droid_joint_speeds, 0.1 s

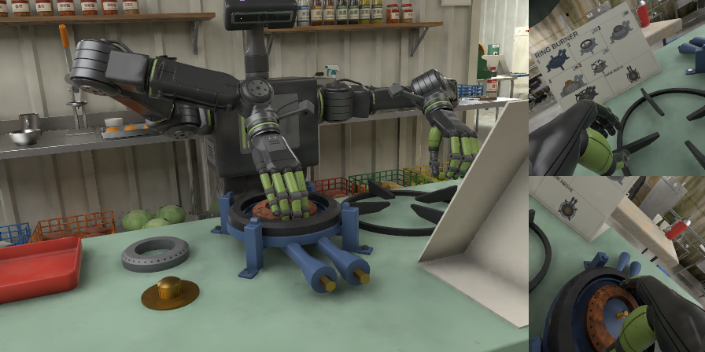R joints 120 35 -113 121 -111 69 -90, 461 -95 61, 2 0 -100, 100 2 2, 96, tips 15 -13 122, 21 111 121, 4 111 123, -13 107 121, -28 103 103. L joints 83 84 -72 132 -112 61 -123, 428 274 75, 15 -22 -97, -99 0 -15, 32, tips 15 -23 124, 21 -71 125, 4 -70 125, -12 -71 121, -27 -73 110. Torso joints 261. Base. Camera 1195 -368 325, -92 29 -25, 31 95 -5

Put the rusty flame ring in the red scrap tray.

[0.04, 0.01, 0.03, 0.00, 0.06, 0.02, -0.04, 0.02, 0.000, 0.000, 0.000, 0.000, 0.000, 0.000, 0.000, 0.000, 0.000, 0.000, 0.000, 0.000, 0.000, 0.000, 0.000, 0.00, 0.00, 0.00, 0.00, 0.00, 0.00, 0.00, 0.67, 0.000, 0.000, 0.000, 0.000, 0.000, 0.000, 0.000, 0.000, 0.000, 0.000, 0.000, 0.000, 0.000, 0.000, 0.000, 0.000, 0.000, 0.000, 0.00]
